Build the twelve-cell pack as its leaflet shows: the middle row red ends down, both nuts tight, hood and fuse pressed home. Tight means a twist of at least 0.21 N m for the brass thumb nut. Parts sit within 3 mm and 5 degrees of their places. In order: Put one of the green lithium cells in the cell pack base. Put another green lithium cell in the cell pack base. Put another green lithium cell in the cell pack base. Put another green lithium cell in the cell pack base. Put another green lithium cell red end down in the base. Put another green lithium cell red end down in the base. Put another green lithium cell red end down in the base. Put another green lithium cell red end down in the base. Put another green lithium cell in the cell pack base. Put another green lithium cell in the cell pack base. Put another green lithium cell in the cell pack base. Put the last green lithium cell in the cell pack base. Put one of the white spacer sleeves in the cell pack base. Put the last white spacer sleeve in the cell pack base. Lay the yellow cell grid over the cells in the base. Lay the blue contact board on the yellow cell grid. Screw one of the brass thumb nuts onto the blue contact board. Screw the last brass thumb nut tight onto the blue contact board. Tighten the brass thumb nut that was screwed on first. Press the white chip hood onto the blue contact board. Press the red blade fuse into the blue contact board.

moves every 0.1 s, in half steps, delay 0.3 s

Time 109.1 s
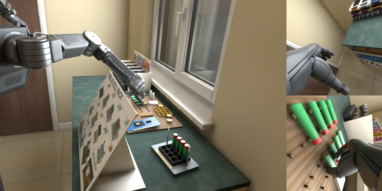C522 R506615516545588514469501595008t512525605i513554605m505536562r492533555l482533550e438530493 L333533542500600500472500404080t513510603i518411604m503410605r489410602l476412586e260481481

Rt501508498i501495498m500500498r500501499l501500499
Rm500500497r500500497l501500498
hold
Rm500500497r500500498l500500498
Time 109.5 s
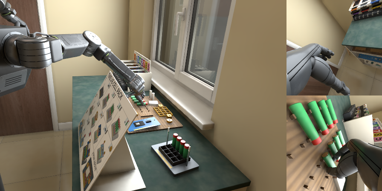C522 R506615516545588514469501595007t512524604i513552606m505536562r492533555l482533550e438530493 L333533542500600500472500404080t513510603i518411604m503410605r489410602l476412586e260481481

Rr500500498l500500498
Rm500500497
hold
hold
Rr500501499l500501499
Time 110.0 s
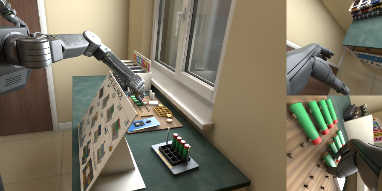C522 R506615516545588514469501595007t512525604i513552605m505537557r492534551l482533546e438530493 L333533542500600500472500404080t513510603i518411604m503410605r489410602l476412586e260481481

hold
R498498501
hold
hold
hold
R492498498
R488498497
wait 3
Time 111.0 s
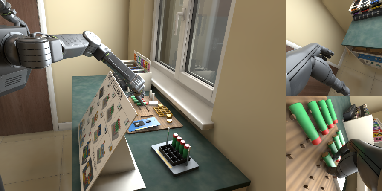C522 R506615516545588514469501595007t512525604i513552605m505537556r492534550l482534545e438530493 L333533542500600500472500404080t513510603i518411604m503410605r489410602l476412586e260481481

hold
hold
R498496499t500504499i500498499
Rt499500500i500500501
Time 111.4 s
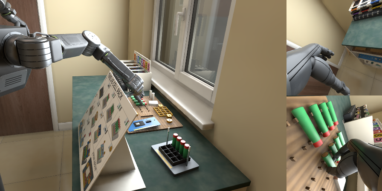C522 R505615516545588514469501595007t512525605i513552605m505537556r492534550l482534545e437530493 L333533542500600500472500404080t513510603i518411604m503410605r489410602l476412586e260481481

Rt500499500i500501500
Rt500499500i500502500
Rt501499500i500503500
Rt501498500i500504500
Rt500497500
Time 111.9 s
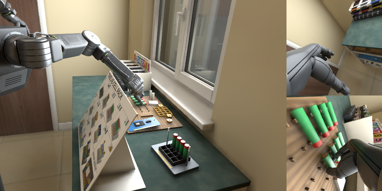C522 R505614516545588514469501595009t512523605i513552606m505537556r492534550l482534545e437530494 L333533542500600500472500404080t513510603i518411604m503410605r489410602l476412586e260481481

hold
Rt500499500i500503500
R498496499
R499478498
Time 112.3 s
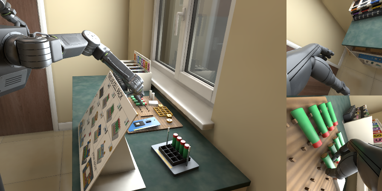C522 R505614516545588514469501595012t513521605i513555605m505537556r492534550l482534545e437530494 L333533542500600500472500404080t513510603i518411604m503410605r489410602l476412586e260481481

R495458496e498458499
R481446493m500500502r500500501l500500501e494436498
R468450487i499500500m500500504r500500502l500499503e493426496
R465476486m500500504l500499503e495442495
R466502488m500500502r500500502l500499503e501474496
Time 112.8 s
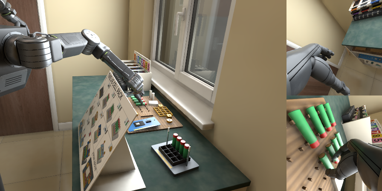C522 R505612516545588514469501595015t512520605i513557605m505537556r492534550l482534545e436528494 L333533542500600500472500404080t513510603i518411604m503410605r489410602l476412586e260481481

R477514492m500500502
Rm500500502r500500502
Rl501500501
Rt500501500r500500502
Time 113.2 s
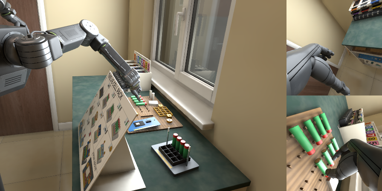C522 R500607514545588514469500595015t512520605i513558605m505536560r492534552l482533548e436518493 L332533542500600500472500404080t513510603i518411604m503410605r489410602l476412586e260481481

hold
hold
R501514498
R501526496502500501500
R501536496
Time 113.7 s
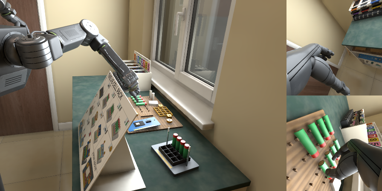C522 R498608514545588514469501595014t512520605i513558605m505536562r492534555l482533550e435518493 L333533542500600500472500404080t513510603i518411604m503410605r489410602l476412586e260481481

R501534496
R499524498e501530502
R499514498e499520502
Re495512503
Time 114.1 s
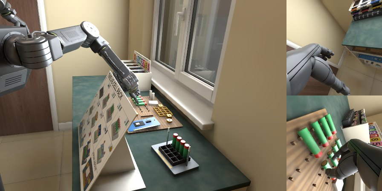C522 R499611513545588514469500595014t513521605i513558605m505536562r492534555l483533550e436521493 L332533542500600500472500404080t513510603i518411604m503410605r489410602l476412586e260481481

Ri500501501
hold
Ri500502501
Rt500501499i500498500
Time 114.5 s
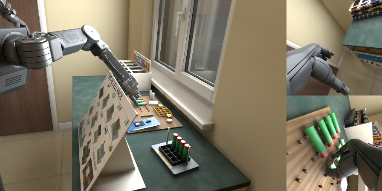C522 R498614513544588515469500595013t512521605i512557605m505536562r492534555l483533550e436524494 L332533542500600500472500404080t513510603i518411604m503410605r489410602l476412586e260481481

Rt500501500i500494500
hold
Ri500497500
Rt501505499i501496499r500500499l500500499
Rm500500498r500500498
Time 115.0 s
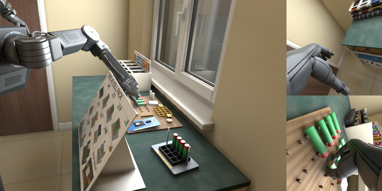C522 R498615513545588515469500595013t512521604i513556606m505536562r492534555l483533550e436525494 L332533542500600500472500404080t513510603i518411604m503410605r489410602l476412586e260481481

Rt501507499i501495499l500500498
Rt499506499m500500498r500500498
hold
hold
R502498499t499504499i500495498m500500499l500501499
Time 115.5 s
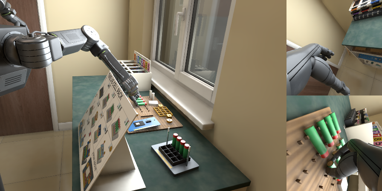C522 R498615513545588515469500595008t514523604i513552606m505536560r492534553l482533548e436525494 L332533542500600500472500404080t513510603i518411604m503410605r489410602l476412586e260481481

hold
R502494499
R504492499
R504486499
R508482502
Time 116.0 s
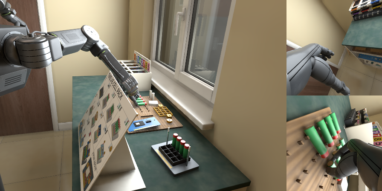C522 R498615513544588515469500595008t514524604i513551605m505537559r492534552l482533547e436525494 L332533542500600500472500404080t513510603i518411604m503410605r489410602l476412586e260481481

R510476503
R512468503i500497500
R515464504
R520464504
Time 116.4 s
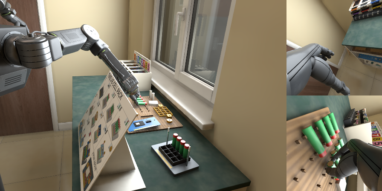C522 R499613513545588515469500595008t513523604i513551605m505537559r492534552l482534547e436524494 L332533542500600500472500404080t513510603i518411604m503410605r489410602l476412586e260481481

R526466505e515480492
R529468508t501504500
R531472509
R531474509
